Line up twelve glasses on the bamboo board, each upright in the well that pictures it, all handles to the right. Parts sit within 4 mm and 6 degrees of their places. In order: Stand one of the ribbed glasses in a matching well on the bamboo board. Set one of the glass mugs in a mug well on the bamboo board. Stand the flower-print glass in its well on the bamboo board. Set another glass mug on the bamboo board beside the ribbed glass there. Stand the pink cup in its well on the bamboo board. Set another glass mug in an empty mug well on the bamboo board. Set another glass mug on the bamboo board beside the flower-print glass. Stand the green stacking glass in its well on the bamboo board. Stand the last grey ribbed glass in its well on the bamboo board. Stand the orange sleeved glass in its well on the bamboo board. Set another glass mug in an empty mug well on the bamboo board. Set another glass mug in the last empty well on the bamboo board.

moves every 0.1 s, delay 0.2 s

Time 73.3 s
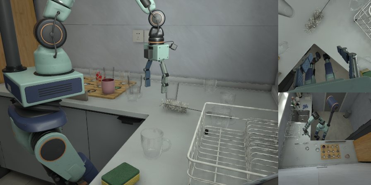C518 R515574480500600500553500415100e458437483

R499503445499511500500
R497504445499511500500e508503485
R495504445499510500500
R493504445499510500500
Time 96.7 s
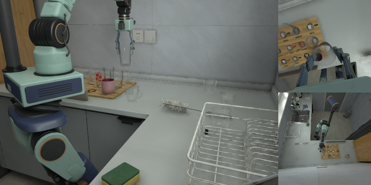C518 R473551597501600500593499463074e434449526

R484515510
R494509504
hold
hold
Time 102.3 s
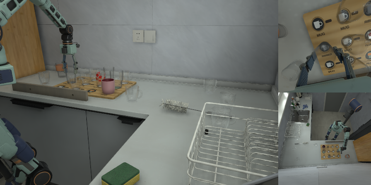C518 R379591641500600500593500462082e350466578

hold
hold
R500489500
R500476501
R498462502
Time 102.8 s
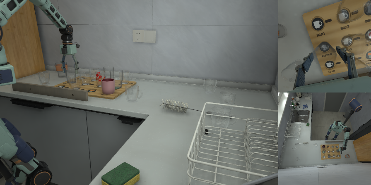C518 R379590641500600500593500462093e350465577

R495457507501499499500
R487464521503497499500
R478475534505496498500
R472488542505496498500
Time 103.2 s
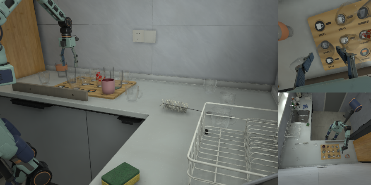C518 R377574643501600501593499463093e347458573

R471494545506496498521
R471498546507495498500
R471499545507495498500
R471500544507496498500
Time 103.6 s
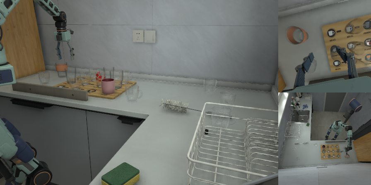C518 R364569664504599511595499470103e341464578

R472502545507496499500
R473508543507496499500
R476514538507496499500
R483516526505497499500
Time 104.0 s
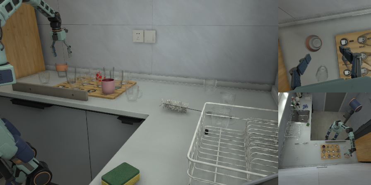C518 R354570681505598519597499476114e336476586

R491515515503498499500
R497509506502499500500
R499503502
hold
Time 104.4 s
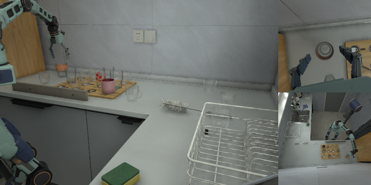C518 R347576691506597524598499479114e334484590

hold
hold
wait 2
R501500500
hold
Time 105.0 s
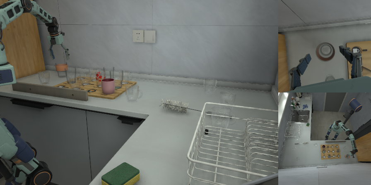C518 R347576691506597525598500479114e334484589

hold
hold
R499509500
R499519500
R499527501
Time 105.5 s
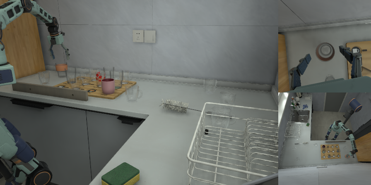C518 R347577691506597525598500479114e334485590

R500528501
R500524500
R500516500500500500460
R500507500500500500460
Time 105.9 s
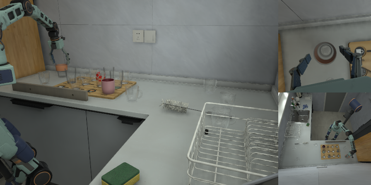C518 R347588691506597525598500479114e334491592

R500502500501500500460
R500500500501500500467
hold
hold
